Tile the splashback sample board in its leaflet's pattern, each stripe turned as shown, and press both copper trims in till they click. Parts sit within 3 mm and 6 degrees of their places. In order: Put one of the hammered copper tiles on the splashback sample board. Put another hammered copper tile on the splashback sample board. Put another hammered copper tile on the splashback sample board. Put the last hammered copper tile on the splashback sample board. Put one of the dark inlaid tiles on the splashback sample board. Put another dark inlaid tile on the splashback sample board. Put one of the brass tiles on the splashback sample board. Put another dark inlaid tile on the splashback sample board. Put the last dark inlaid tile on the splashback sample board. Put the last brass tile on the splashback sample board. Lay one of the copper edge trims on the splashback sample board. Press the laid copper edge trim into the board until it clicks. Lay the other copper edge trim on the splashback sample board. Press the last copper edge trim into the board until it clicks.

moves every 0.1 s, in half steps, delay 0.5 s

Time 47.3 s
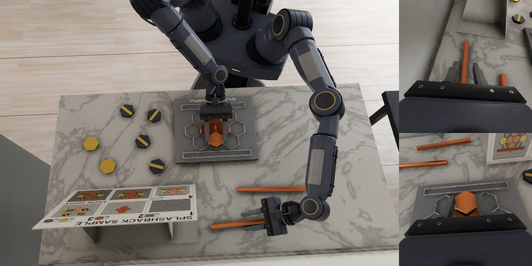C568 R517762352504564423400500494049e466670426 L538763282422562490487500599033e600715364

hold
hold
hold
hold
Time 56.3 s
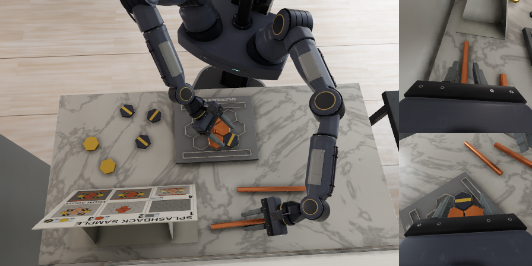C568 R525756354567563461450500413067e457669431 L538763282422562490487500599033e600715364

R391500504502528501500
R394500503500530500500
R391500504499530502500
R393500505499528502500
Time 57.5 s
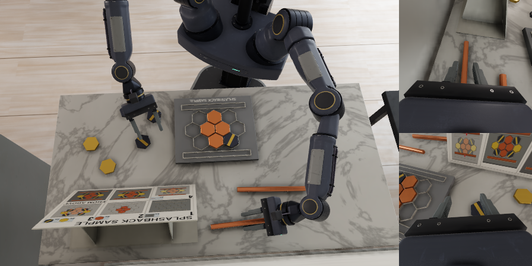C568 R458756355532564430409500458067e437666455 L538762282422562490487500599033e600715364

hold
hold
hold
R504500502
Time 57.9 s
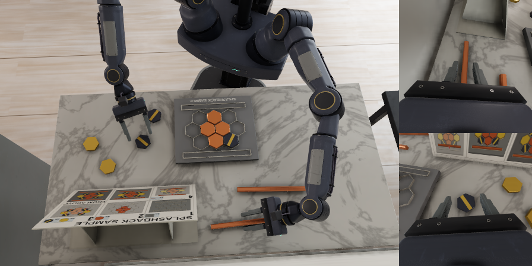C568 R449762355528564429407500464067e432671454 L538763282422562490487500599033e600715364

hold
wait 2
R501516498
R503532493
R503534493
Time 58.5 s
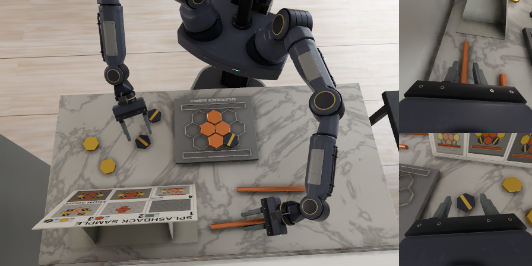C568 R449763355528564429407500464067e432671454 L538762282422562490487500599033e600715364

R502526495500502500474
R501514498
R502508501
hold
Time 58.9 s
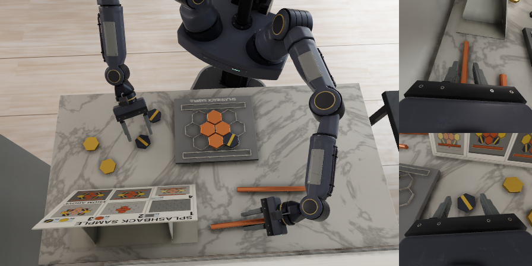C568 R450763355528564429407500464067e432672454 L538762282422562490487500599033e600715364

hold
hold
hold
hold
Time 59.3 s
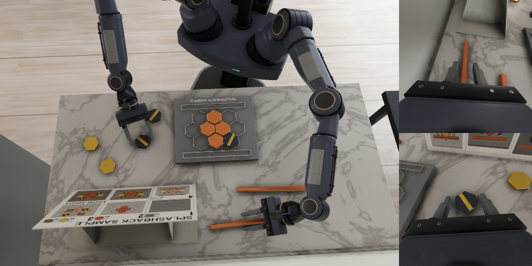C568 R450770353527565429407501464067e429678452 L538763282422562490487500599033e600715364

hold
R499486502
R501470503
R505450502500502500500
R514438502500504500500
R543438502500510500500
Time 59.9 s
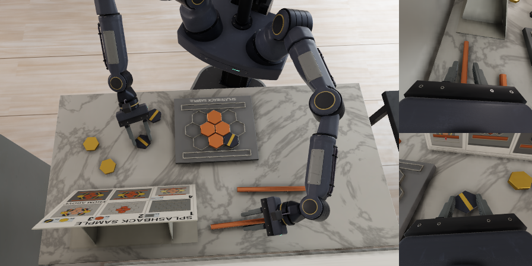C568 R450770353527564429407500464049e428678452 L538762282422562490487500599033e600715364

R574448500500514500500
R594466500500516500500
R597484499500516500500e490518489
R598494500498516499500e488532473
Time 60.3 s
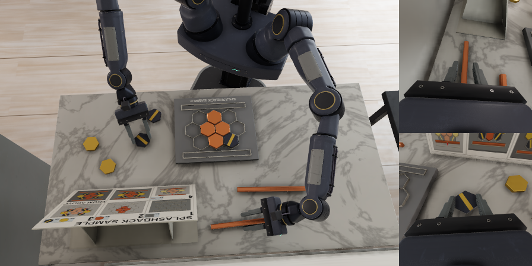C568 R450766353527564429406500465049e432673452 L538763282422562490487500599033e600715364

R603498500498516499500e501532454
R604500498498516499500e518528440
R604504498500516500500e531526431
R594514500499514502500
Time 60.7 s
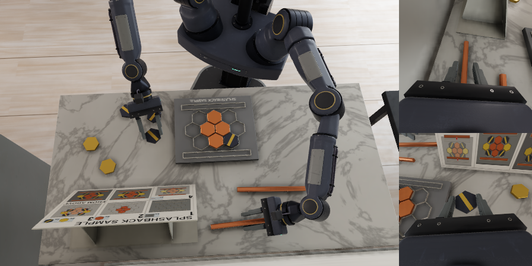C568 R464754353520565426404500474049e438665454 L538762282422562490487500599033e600715364

R581522501500512500500
R550532501
R523536502500502500500
R505526502
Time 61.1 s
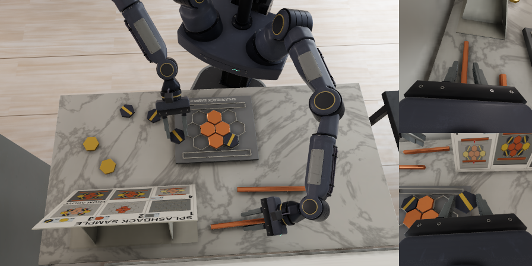C568 R486754352511564424401501485049e438671446 L538762282422562490487500599033e600715364

hold
R498500504
hold
hold
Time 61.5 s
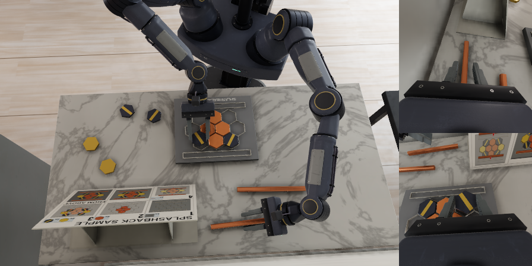C568 R503759352505564424400500494049e445678433 L538763282422562490487500599033e600715364

hold
hold
R497498503
hold
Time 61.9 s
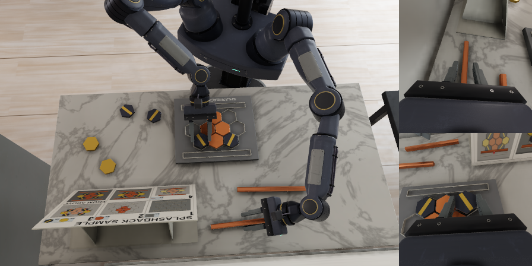C568 R504762352505564424400500494049e445680430 L538763282422562490487500599033e600715364

hold
R499498502
hold
R499500502
R501506503500502500500
R501510503
R501510503
R498506504
R498506504
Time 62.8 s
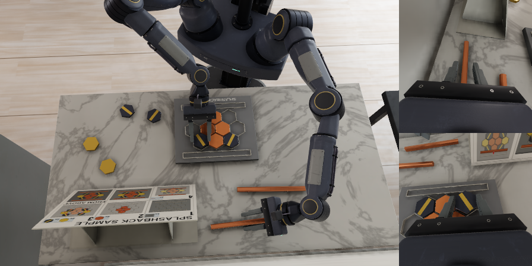C568 R503762352505564424400500494049e445680430 L538763282422562490487500599033e600715364

R499504502500500500510
hold
hold
hold
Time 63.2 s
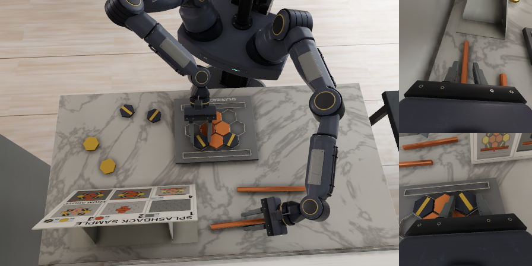C568 R503764352504564424400500495049e445682429 L538763282422562490487500599033e600715364

hold
hold
R501486503
R497472503498500499508
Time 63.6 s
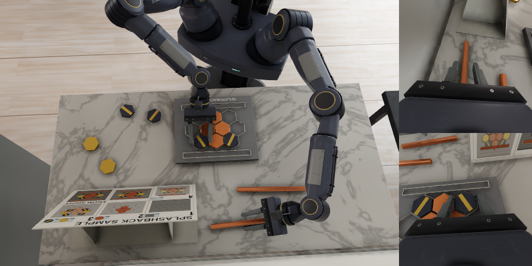C568 R503765351504565424400500495058e445683429 L538763282422562490487500599033e600715364

R480458500
R459454493500502500500
R432464485500506500500
R410478482498508499500
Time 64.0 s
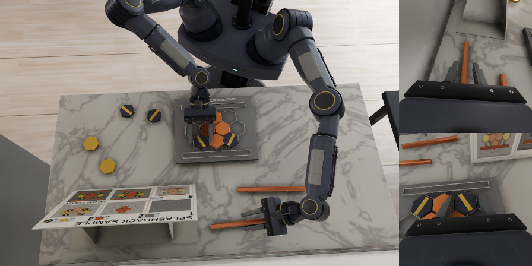C568 R503765352504565424400500495059e445683429 L538763282422562490487500599033e600715364

R396490478497510501500
R394496477497510501500
R394498477497510501500
R393498479498510499500
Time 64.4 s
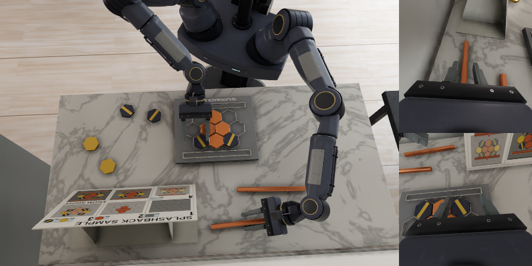C568 R498756350503564423400500496067e444677434 L538762282422562490487500599033e600715364

R393498479498510499500
R395498479497510501500
R393498479497510501500
R394498477497510501500
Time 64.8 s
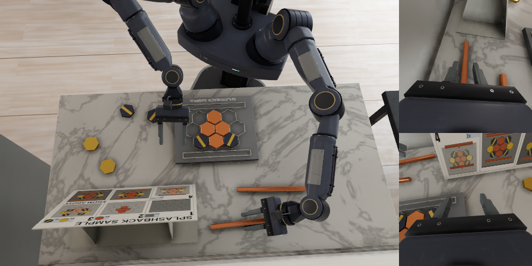C568 R479755346498563423400500502067e438674442 L538763282422562490487500599033e600715364

R396500478497510501500
R400502479497508501500
R404510479497508501500
R416518482498508499500
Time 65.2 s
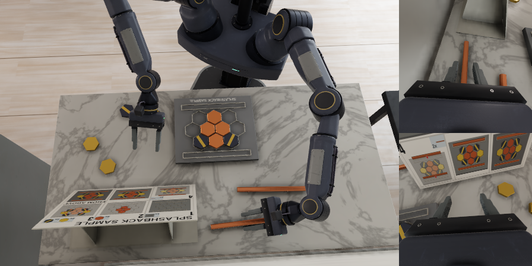C568 R454755340492562422401500510067e434675446 L538763282422562490487500599033e600715364

R446530489
R471534496497502501500
R488526501
hold
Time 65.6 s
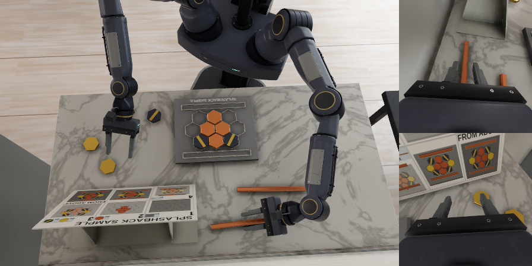C568 R431756334487561422401500516067e433676446 L538762282422562490487500599033e600715364

hold
hold
hold
hold
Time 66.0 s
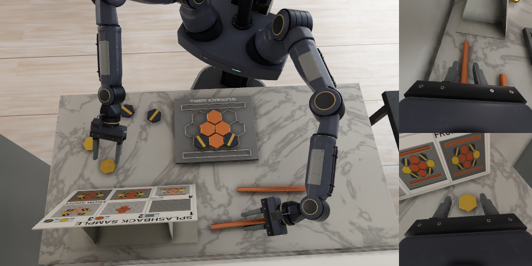C568 R422761332485560422402500519067e432682443 L538763282422562490487500599033e600715364

hold
R504500502
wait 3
R496516494
R493532486
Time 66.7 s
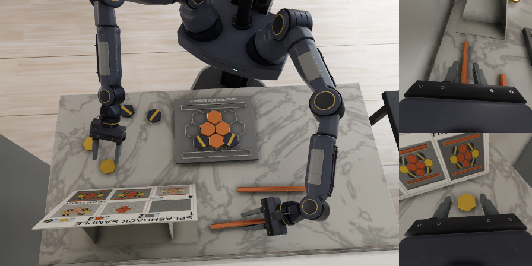C568 R421762332484560421402500519067e430684444 L538762282422562490487500599033e600715364

R494536489
R497528497500500500474
R499516502
R501506503
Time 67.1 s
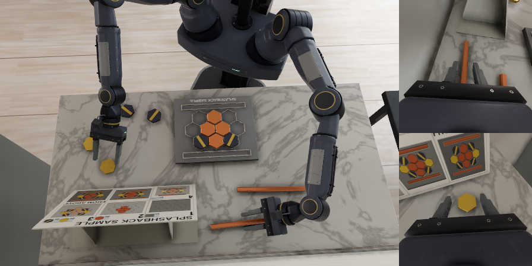C568 R421763331484560421402500519067e430684444 L538762282422562490487500599033e600715364

R501502503
hold
hold
R501488503
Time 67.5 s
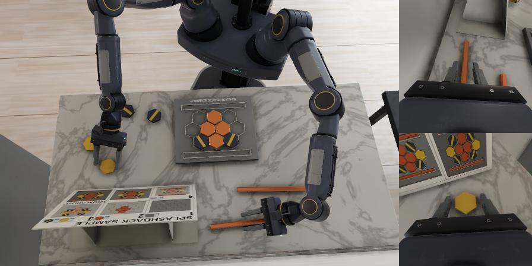C568 R420769329484560422402500519067e428691441 L538763282422562490487500599033e600715364

R501472503500500500490
R507446503500498500500
R517430510
R543426521500496500500
